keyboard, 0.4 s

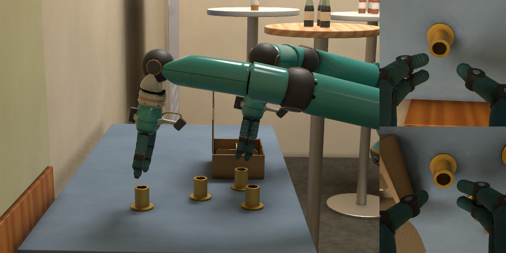R 131 412 1507, -20 98 1, -6 0 -100, 35, tips 0 -27 146, 12 25 147, -12 25 147. L -113 411 1362, -19 98 1, -5 0 -100, 34, tips 0 26 146, 12 -25 146, -12 -25 146. Base. Camera 510, 0 23 97, 100 0 0

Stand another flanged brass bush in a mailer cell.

R> a1 f34 z4 thumb 0 -2 0
